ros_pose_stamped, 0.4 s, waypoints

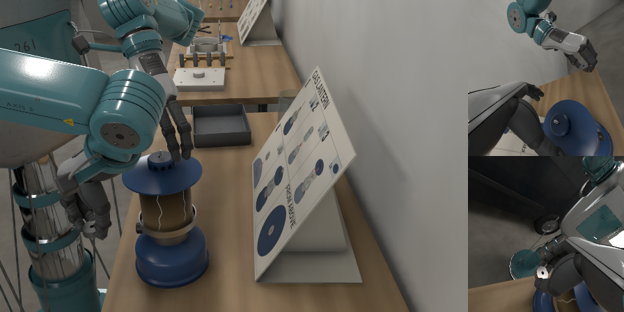R 465 -296 217, 0 -1 -100, -95 30 0, 19, tips 14 29 124, 24 64 125, 6 62 125. L 466 -119 266, 0 0 -100, -87 50 0, 96, tips 15 21 118, 21 -114 120, 4 -114 121. Base. Camera 858 -667 608, -37 79 -49, 91 42 -2
right_pose: {position: {x: 0.4650, y: -0.2962, z: 0.2170}, orientation: {x: 0.590, y: -0.807, z: 0.002, w: 0.002}}
right_gripper: {position: 0.0191}
right_thumb: {thumb_x: 0.0142, thumb_y: 0.0288, thumb_z: 0.1236}
right_index: {index_x: 0.0238, index_y: 0.0635, index_z: 0.1252}
right_middle: {middle_x: 0.0063, middle_y: 0.0623, middle_z: 0.1247}
left_pose: {position: {x: 0.4655, y: -0.1195, z: 0.2656}, orientation: {x: 0.500, y: -0.866, z: 0.001, w: 0.001}}
left_gripper: {position: 0.0960}
left_thumb: {thumb_x: 0.0150, thumb_y: 0.0213, thumb_z: 0.1179}
left_index: {index_x: 0.0212, index_y: -0.1135, index_z: 0.1197}
left_middle: {middle_x: 0.0042, middle_y: -0.1139, middle_z: 0.1210}
base: {forward: 0.0000, left: 0.0000, turn_left: 0.000}

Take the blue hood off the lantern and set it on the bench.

right_pose: {position: {x: 0.4649, y: -0.2961, z: 0.2173}, orientation: {x: 0.594, y: -0.805, z: 0.002, w: 0.002}}
right_gripper: {position: 0.0044}
right_thumb: {thumb_x: 0.0162, thumb_y: 0.0428, thumb_z: 0.1206}
right_index: {index_x: 0.0229, index_y: 0.0554, index_z: 0.1232}
right_middle: {middle_x: 0.0063, middle_y: 0.0573, middle_z: 0.1237}
left_pose: {position: {x: 0.4650, y: -0.1177, z: 0.2338}, orientation: {x: 0.500, y: -0.866, z: 0.001, w: 0.001}}
left_gripper: {position: 0.0885}
left_thumb: {thumb_x: 0.0149, thumb_y: 0.0062, thumb_z: 0.1242}
left_index: {index_x: 0.0212, index_y: -0.0943, index_z: 0.1250}
left_middle: {middle_x: 0.0043, middle_y: -0.0942, middle_z: 0.1247}
base: {forward: 0.0000, left: -0.0006, turn_left: 0.000}
